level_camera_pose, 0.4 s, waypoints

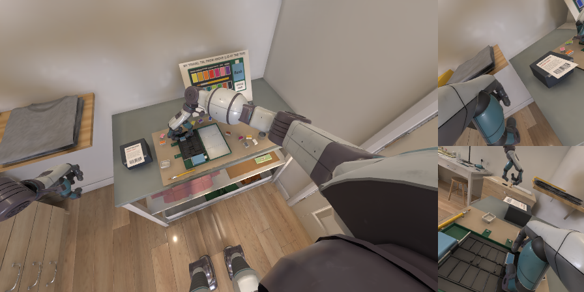R -204 710 527, 3 99 -15, -94 -2 -33, 18, tips 24 31 133, 26 85 136, 9 54 89. L -557 621 223, 0 100 -1, 38 -1 -92, 17, tips 24 -32 133, 26 -84 135, 8 -54 93. Camera 732, 0 83 55, 100 0 0
R449677382503599485406498467018t500500500i500500500m500500500 L361655306500600499538499408017t500500500i500500500m500500500

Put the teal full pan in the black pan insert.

R459672389503599486403500475018m500500503 L361655306500600500538500408017t500501500m501500500
